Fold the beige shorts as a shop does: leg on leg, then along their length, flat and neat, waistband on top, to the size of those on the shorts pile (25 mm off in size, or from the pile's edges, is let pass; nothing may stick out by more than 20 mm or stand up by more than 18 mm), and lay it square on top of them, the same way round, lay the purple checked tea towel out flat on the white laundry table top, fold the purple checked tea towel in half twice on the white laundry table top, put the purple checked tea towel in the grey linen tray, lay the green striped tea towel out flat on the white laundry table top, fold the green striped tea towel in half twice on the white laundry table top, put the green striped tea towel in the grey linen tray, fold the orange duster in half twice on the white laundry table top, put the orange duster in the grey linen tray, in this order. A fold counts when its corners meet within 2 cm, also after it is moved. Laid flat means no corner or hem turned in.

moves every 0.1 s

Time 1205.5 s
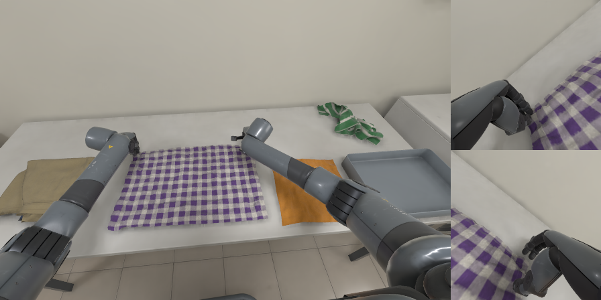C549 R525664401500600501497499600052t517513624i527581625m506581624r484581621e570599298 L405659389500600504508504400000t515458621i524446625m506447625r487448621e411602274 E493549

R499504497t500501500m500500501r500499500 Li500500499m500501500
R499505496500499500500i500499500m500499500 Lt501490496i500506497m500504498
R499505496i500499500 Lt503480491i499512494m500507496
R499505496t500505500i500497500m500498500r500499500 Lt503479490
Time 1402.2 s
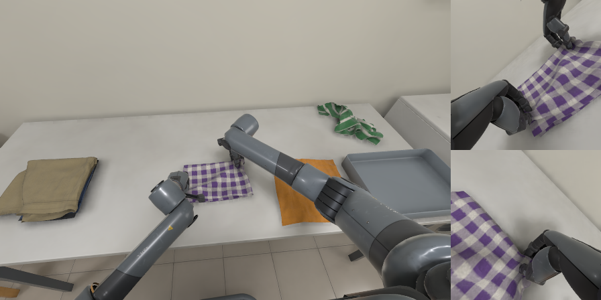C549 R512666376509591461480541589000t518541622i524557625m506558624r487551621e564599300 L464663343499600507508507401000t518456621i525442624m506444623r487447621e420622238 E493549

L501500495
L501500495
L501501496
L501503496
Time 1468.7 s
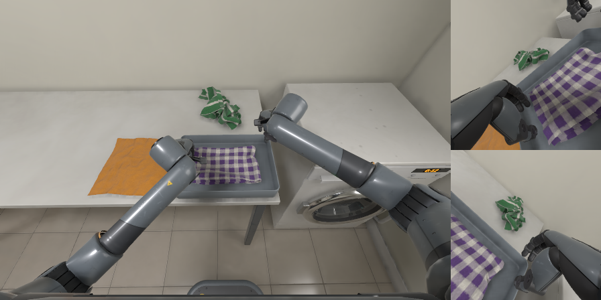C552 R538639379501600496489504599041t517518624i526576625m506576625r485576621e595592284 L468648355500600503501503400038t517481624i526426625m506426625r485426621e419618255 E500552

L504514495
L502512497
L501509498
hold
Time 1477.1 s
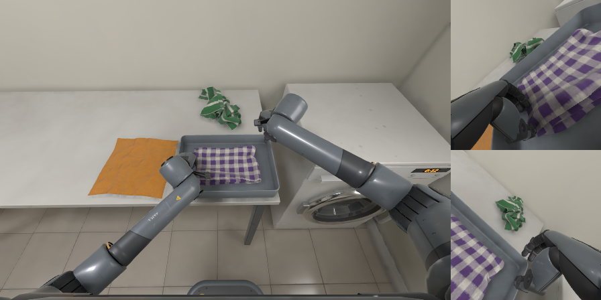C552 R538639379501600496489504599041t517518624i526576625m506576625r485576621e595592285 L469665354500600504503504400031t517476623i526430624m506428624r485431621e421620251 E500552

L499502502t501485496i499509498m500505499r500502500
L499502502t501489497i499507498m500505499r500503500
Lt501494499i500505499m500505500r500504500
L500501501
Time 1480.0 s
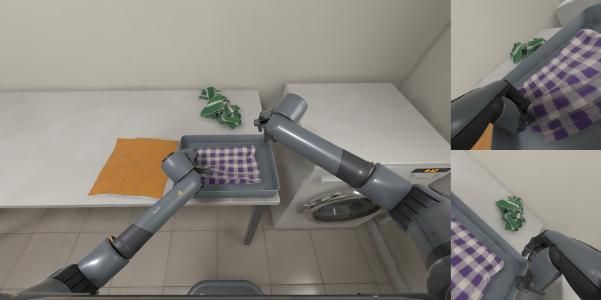C552 R538639379501600496489504599041t517518624i526576625m506576625r485576621e595592284 L469665358500600504503504400000t516458621i524443624m506446622r487446621e422620254 E500552

L500498500
L500494500t503489496m500501500
L500491499r500501500
L501491498
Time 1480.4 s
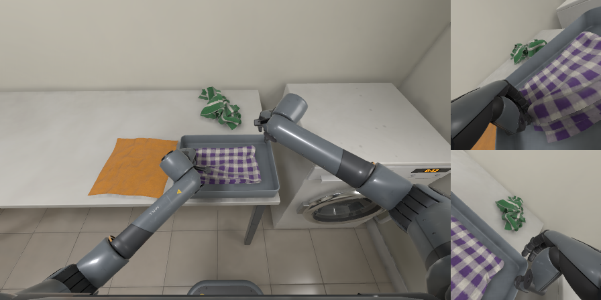C552 R538639379501600496489504599041t517518624i526576625m506576625r485576621e595592284 L469663357500600504503504400000t516458621i524443624m506446622r487447621e422619254 E500552

L501492497m500501500
L502493497t503489496i499510497
L501495497
L501496498t503488496
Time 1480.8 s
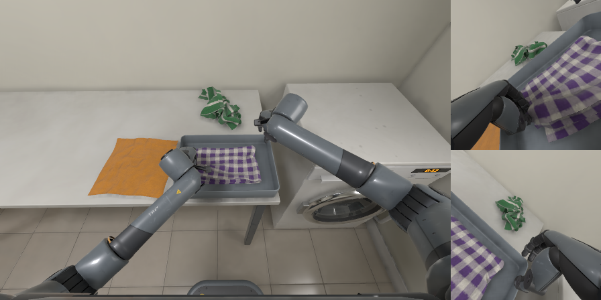C552 R538639379501600496489504599041t517518624i526576625m506576625r485576621e595592284 L470660356500600504503504400000t516458622i524443624m506447623r487448621e422619254 E500552

L501497499r500501500
Li499510496m500502499
Lt503487495i499511496m500502500
Lr500501500
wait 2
L500498499m500502499
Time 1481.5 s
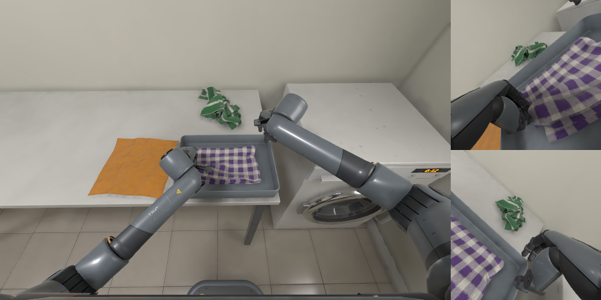C552 R538639379501600496489504599041t517518624i526576625m506576625r485576621e595592284 L470659356500600504503504400000t516458622i524443625m506447623r487449621e422620254 E500552

L501496499
L502493499
L504490499
L504490498
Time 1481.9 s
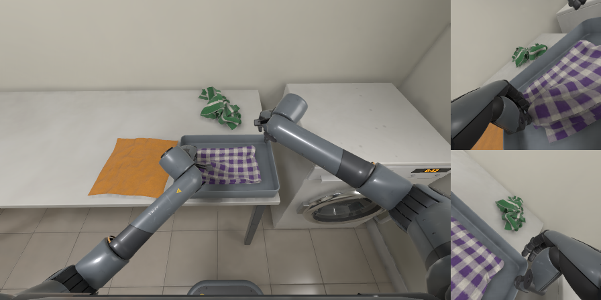C552 R538639379501600496489504599041t517518624i526576625m506576625r485576621e595592284 L471657356500600504503504400000t516458622i524443625m506448623r487449621e422620254 E500552

L504491498
L504492499
L504493499
L503495499
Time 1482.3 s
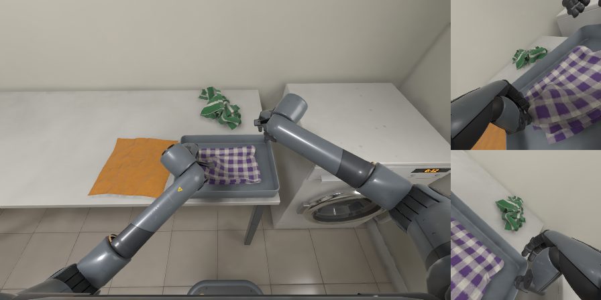C552 R538639379501600496489504599041t517518624i526576625m506576625r485576621e595592284 L472653355500600504503504400000t516458622i524443625m506448623r487449621e423620254 E500552

L502496500
hold
L500499500
hold
hold
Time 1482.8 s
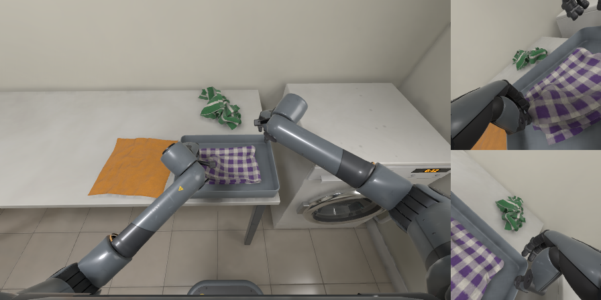C552 R538639379501600496489504599041t517518624i526576625m506576625r485576621e595592284 L473652355500600504503504400000t516458622i524443625m506448623r487449621e423620255 E500552

L500499500502501500500
L500499501504501500500
L501498502506500500500
L501498502508500500500
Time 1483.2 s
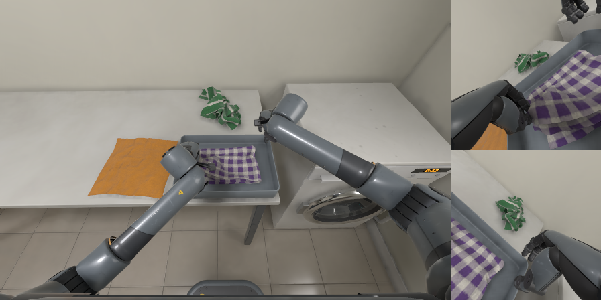C552 R538639379501600496489504599041t517518624i526576625m506576625r485576621e595592284 L473651356500600509502509400000t516458622i524443625m506448623r487449621e422620253 E500552

L501498502509500500500
L502498503509501500500
L502498503509501500500
L501498503509500500500
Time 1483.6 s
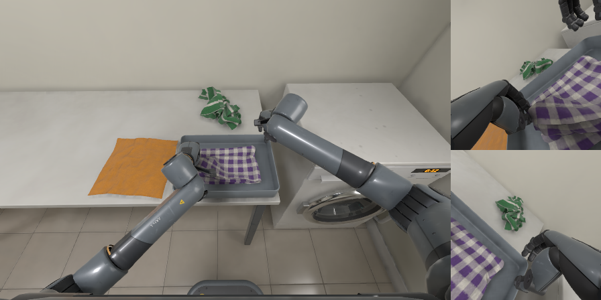C552 R538639379501600496489504599041t517518624i526576625m506576625r485576621e595592284 L474650357500597523501523403000t516458622i524443625m506448623r487449621e422620250 E500552

L501498503509500500500
L501498502509501500500
L501498502508501500500
L501499502507500500500
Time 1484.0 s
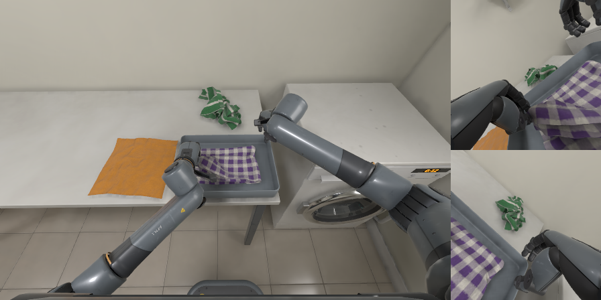C552 R538639379501600496489504599041t517518624i526576625m506576625r485576621e595592284 L474649359500593537501537407000t516458622i524443625m506448623r487449621e422621246 E500552

L501499501505500500500e498500498
L501499501503500500500
L501499501502501500500
hold
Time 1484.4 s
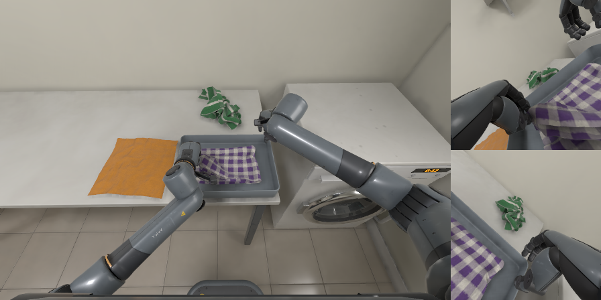C552 R538639379501600496489504599041t517518624i526576625m506576625r485576621e595592284 L475649360500591541500541409000t516458622i524443625m506448623r487449621e421621245 E500552

hold
hold
L500501499498499500500
L500502498496499500500
L501503497493500500500
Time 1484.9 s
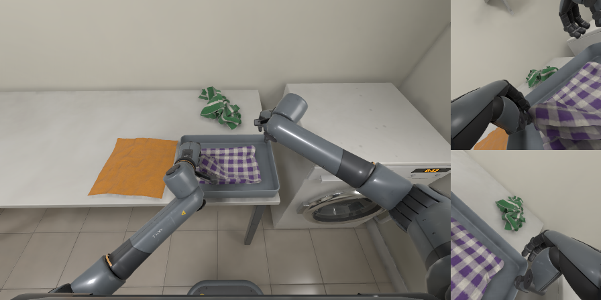C552 R538639379501600496489504599041t517518624i526576625m506576625r485576621e595592284 L475649359500593538501538407000t516458622i524443625m506448623r487449621e421621246 E500552

L501505496491500500500
L501506496491500500500
L501506497491500500500
L501506499491500500500
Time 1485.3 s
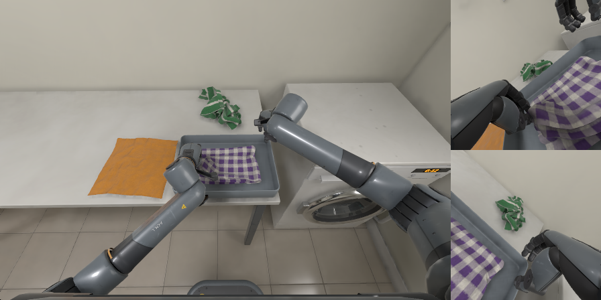C552 R538639379501600496489504599041t517518624i526576625m506576625r485576621e596592284 L475652357500597525501525403000t516458622i524443625m506448623r487449621e422620249 E500552

L501508499491499500500
L500509499491499500500
L499509500492500501500
L499510500492500500500
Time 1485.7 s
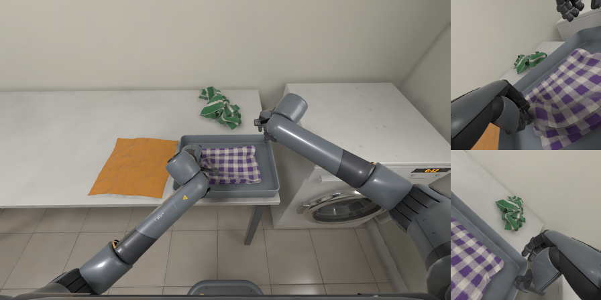C552 R538639379501600496489504599041t517518624i526576625m506576625r485576621e595592284 L475656356499599512501512401000t516458622i524443625m506448623r487449621e424620253 E500552

L500511500493500500500
L499511500495500500500
L499510501497500500500
L497508502
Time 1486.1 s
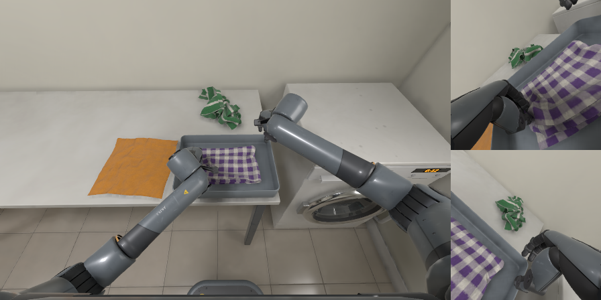C552 R538639379501600496489504599041t517518624i526576625m506576625r485576621e595592284 L475661356499600504501504400000t516458622i524443625m506448623r487449621e425620255 E500552

L496507502
L496505501
L497504500
hold
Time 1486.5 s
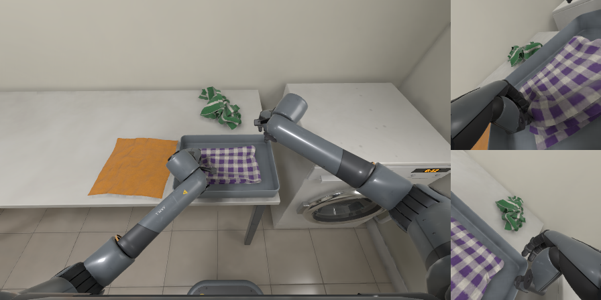C552 R538639379501600496489504599041t517518624i526576625m506576625r485576621e596592284 L474663357499600504501504400000t516458622i524443625m506448623r487449621e424620255 E500552

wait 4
L501501500
hold
hold
hold
Rt504502500i500504500m500501500
